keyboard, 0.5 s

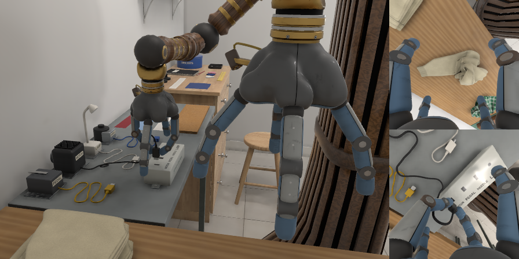R -103 385 865, 2 100 9, 98 0 -18, 13, tips 0 -17 178, 115 0 177, 0 16 178, -116 0 177. L 121 213 398, 0 100 0, 18 0 98, 195, tips 0 110 179, 110 0 179, 0 -110 179, -110 0 179. Camera 484, 1 35 94, 100 -2 0

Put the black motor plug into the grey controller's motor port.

R> d1 f13 w2 i1 q1 x13
